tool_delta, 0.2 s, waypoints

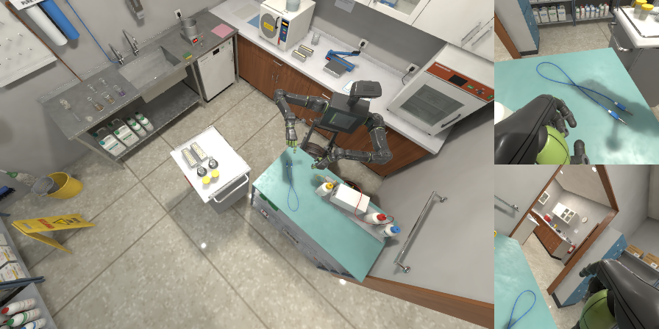R 333 1185 654, 3 83 -56, 5 -56 -83, 72, tips 15 -12 123, 15 106 123, 7 43 74, -10 40 66, -21 39 60. L 536 1359 617, -27 84 47, 55 -26 79, 11, tips 18 -28 107, 18 -65 108, 6 -43 74, -10 -40 66, -21 -39 60. Base. Camera 1513, 0 91 40, 100 -1 0

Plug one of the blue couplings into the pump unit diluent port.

R500500500500500500499t500500500i500499500m500500500r500500499l501500499 L516491507499495517500t500500500i500500500m500500500r500500500l501500500 B500500500
